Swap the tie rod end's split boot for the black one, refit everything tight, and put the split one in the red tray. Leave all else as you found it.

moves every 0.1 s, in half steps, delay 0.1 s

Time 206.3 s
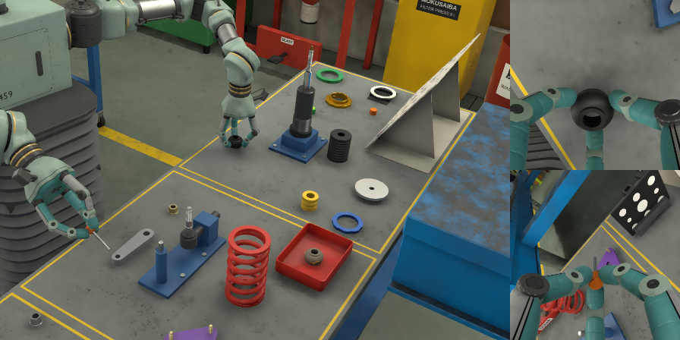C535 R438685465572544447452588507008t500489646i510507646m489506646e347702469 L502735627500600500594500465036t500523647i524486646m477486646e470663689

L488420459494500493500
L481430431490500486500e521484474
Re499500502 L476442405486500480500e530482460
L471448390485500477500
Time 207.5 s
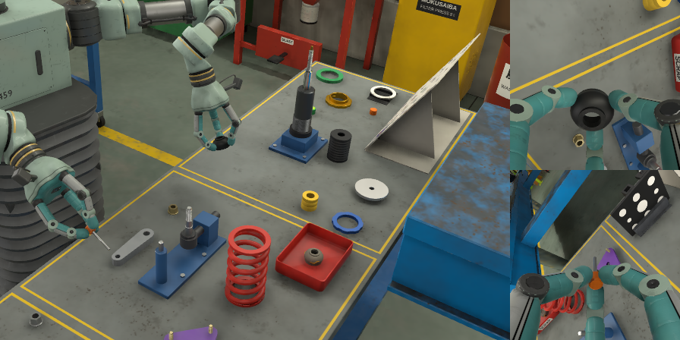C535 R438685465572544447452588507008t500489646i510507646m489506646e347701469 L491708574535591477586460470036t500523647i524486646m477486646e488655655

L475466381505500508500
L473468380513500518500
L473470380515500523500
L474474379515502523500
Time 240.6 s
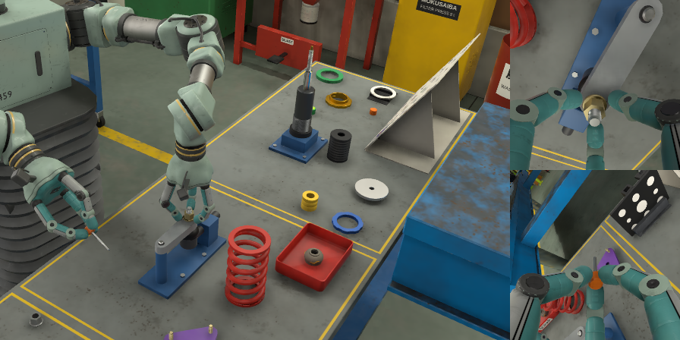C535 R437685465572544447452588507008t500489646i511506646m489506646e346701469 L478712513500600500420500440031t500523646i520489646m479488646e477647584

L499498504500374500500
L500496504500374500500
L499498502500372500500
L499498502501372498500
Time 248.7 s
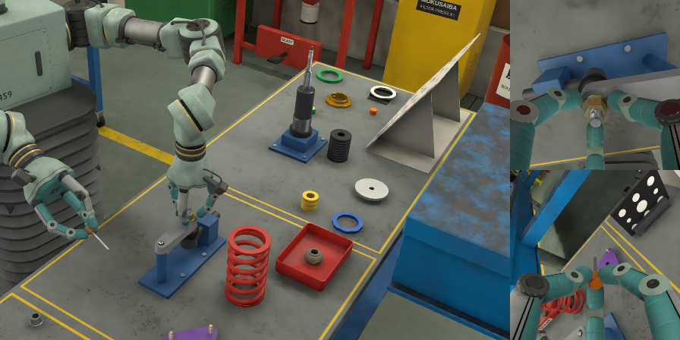C535 R438685465572544447452588507008t500489646i511506646m489506646e347701469 L478713514500600500487500401030t500523646i520489647m480488646e478648585

L499498504500368500500e501524492
L499498504500368500500
L499498502500368500500
L499498502500368500500
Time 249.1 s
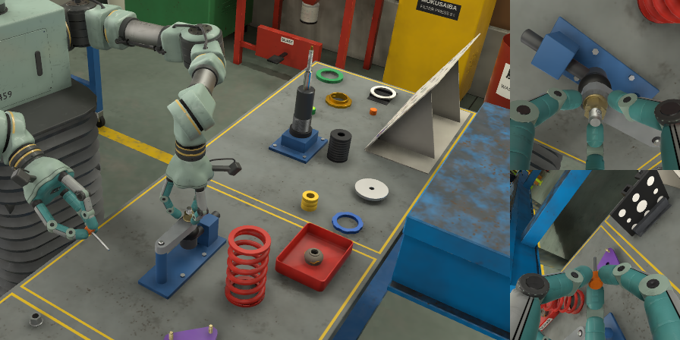C535 R438685465572544447452588507008t500489646i511506646m489506646e346701469 L478713514500600500565500424030t500523646i520489647m480488646e478651585

L499496502500366500500
L499498504500374500500
L499498504500414500500
L499498504500458500500
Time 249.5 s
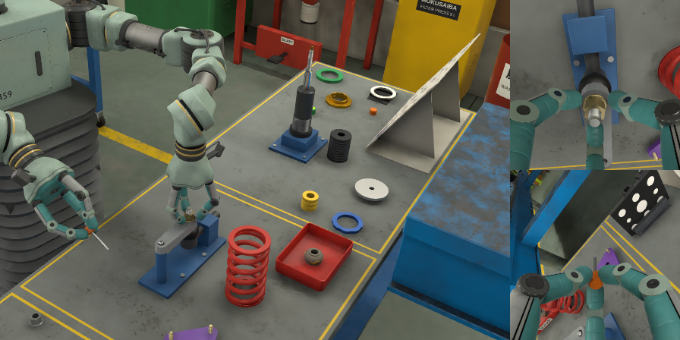C535 R437685465572544447452588507008t500489646i511506646m489506646e346701469 L478713514500600500600500496030t500523646i520489647m480488646e478654585

hold
hold
hold
L499498502500492500500t500496500i496502500m504502500
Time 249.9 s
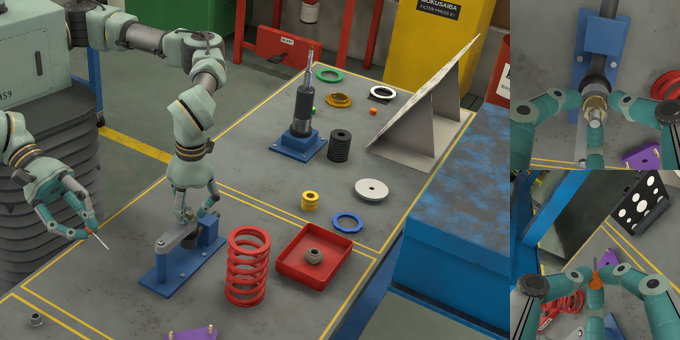C535 R438685465572544447452588507008t500489646i511506646m489506646e346701469 L478713514500600500599500515030t500523646i520489647m480488646e478655585

L499496502500482500500
L497496501500474500500t500496500i496502500
L497496501500474500500t500496500i496503500m504502500
Lt500496500i496503500m504502500
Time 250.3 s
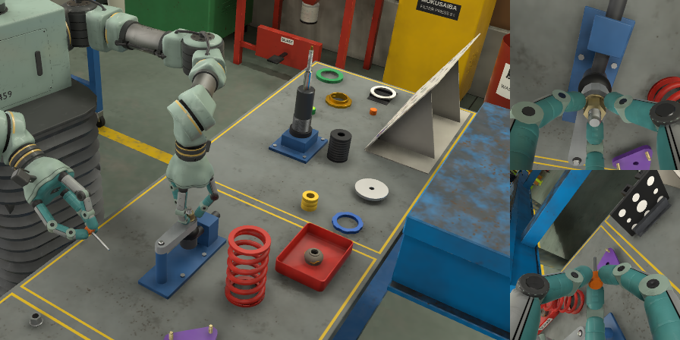C535 R438685465572544447452588507008t500489646i511506646m489506646e346701469 L478713514500600500597500526021t500519646i516491647m483490646e478655584

L499498502500500500500t500496500i496503500m504502500
L499498504500544500500t500501500i499500500m504502500
L499498504500586500500t500499499i497502498m502501499
L499498504500616500500t500494497i491506495m507504496
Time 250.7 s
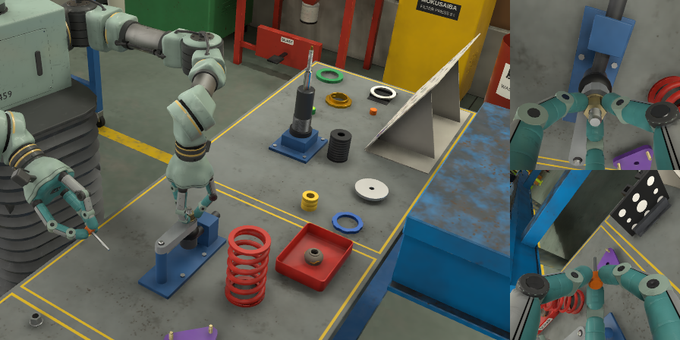C535 R438685465572544447452588507008t500489646i511506646m489506646e346701469 L478713514500600500600500507017t500517647i514491647m486493647e478654584

L499498502500624500500t500490496i489508494m511505494
L499498502500626500500t500490496i488508494m512505494
L499498502500626500500t500490496i487509493m513506493e496496499
L499498502500626500500t500489495i486510492m515507492
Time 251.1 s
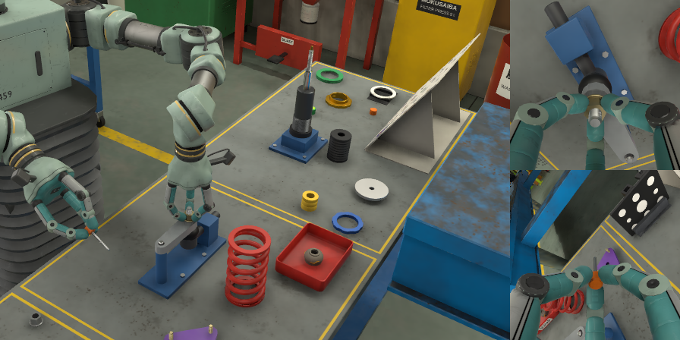C535 R438685465572544447452588507008t500489646i511506646m489506646e347701469 L478713514500600501576500435014t500515646i513492647m487493646e478651584

L499498502499626502500
L499498502499626502500
L499498502497626501500
L499498504498626499500
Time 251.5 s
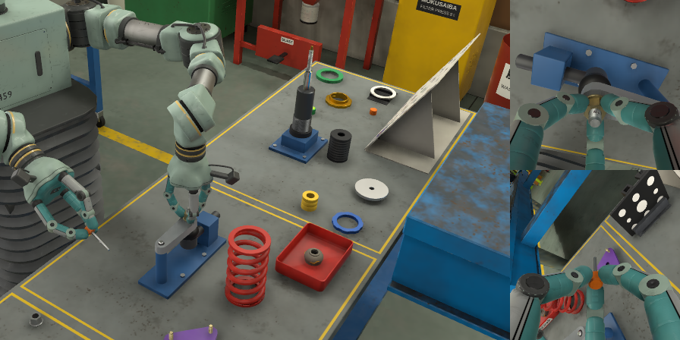C535 R438685465572544447452588507008t500489646i511506646m489506646e347701469 L478713514500600501516501401014t500515646i513492646m487493646e477650584

L499498502498626499500
L499498502500624500500
L499498502500624500500
L499498502500626500500
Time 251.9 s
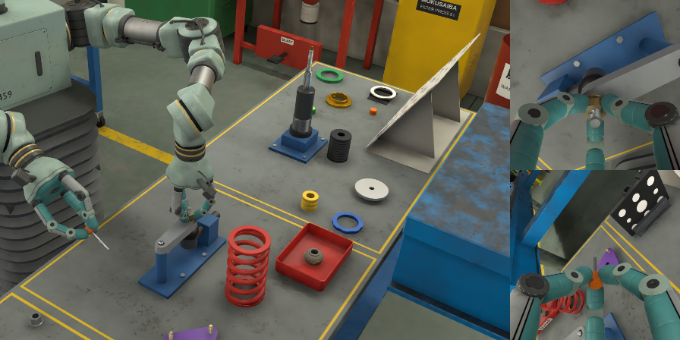C535 R438685465572544447452588507008t500489646i511506646m489506646e347701469 L478713514500600500442500419014t500515646i513492646m487493646e477647584

L499498502499626502500i487511492
L499498504499626502500
L499498504500626500500
L499498504500626500500
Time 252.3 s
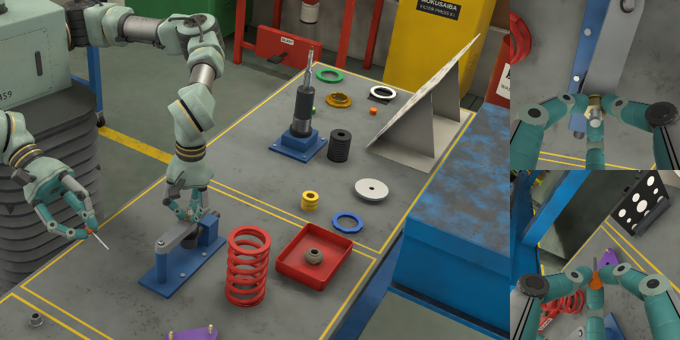C535 R438685465572544447452588507008t500489646i511506646m489506646e347701469 L478713514500600499401500485014t500515646i513493646m487493646e477645584

L499498502500626500500
L499498502500626500500
L499498504500618500500
L499498504500582500500
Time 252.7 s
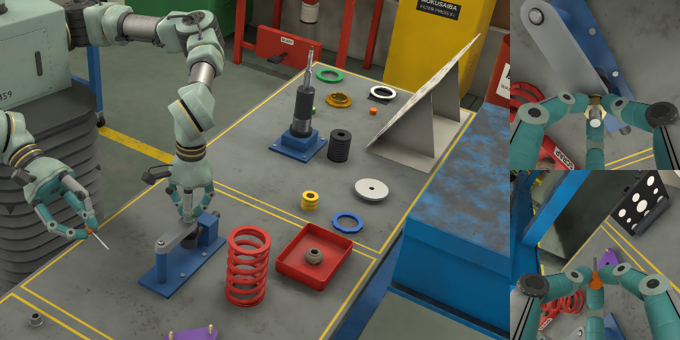C535 R438685465572544447452588507008t500489646i511506646m489506646e347701469 L478713514500600499420500560014t500515646i513493646m487493646e476643584

hold
Lt500491495i489509493m512506493
Lt500492497i491508495m510504495
hold
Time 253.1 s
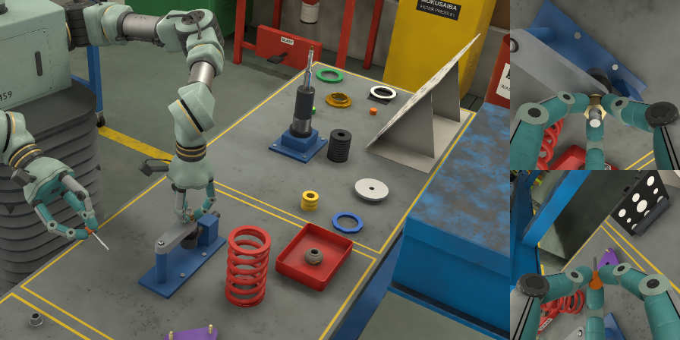C535 R438685465572544447452588507008t500489646i511506646m489506646e347701469 L478713514500600499438500578014t500515646i513493646m487493646e476643584

Lt500494497i493506496m507503496
Lt500498499i497502499m502501499
L499498502500492500500t500501500i501500500m499500500
L499498502500454500500t500502500i502499500m498499500
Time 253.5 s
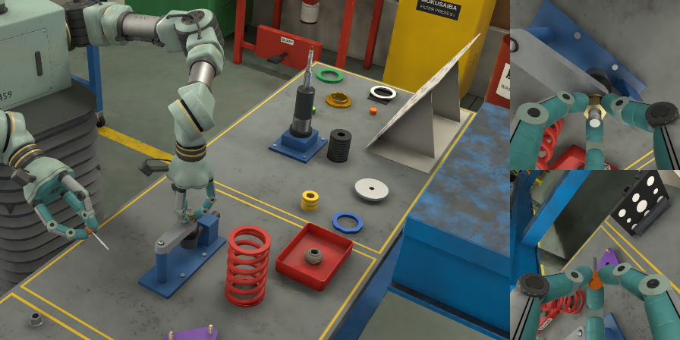C535 R437685465572544447452588507008t500489646i511506646m489506646e347701469 L478713514500600500438500578015t500516646i514492647m487492646e476643584

L499498502500410500500t500503500i503499500m497499500
L499498504500378500500t500504500i503498500m496498500e503520497
Ri481493489m519491488 L499498504500368500500t500506500i505497500m495498500
L499498504500368500500t500504500m496498500
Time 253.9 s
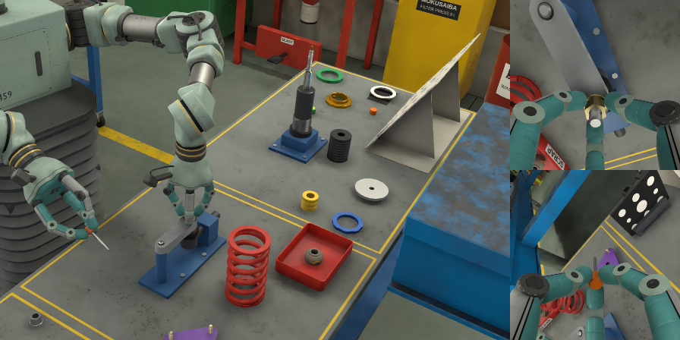C535 R437685465572544447452588507008t500489646i511506646m489506646e347701469 L478713514500600500403500523025t500521647i518491647m482490646e477645584

L499496502500368500500i503498500
L499496502500368500500
L499498502500366500500
L499498504500366500500
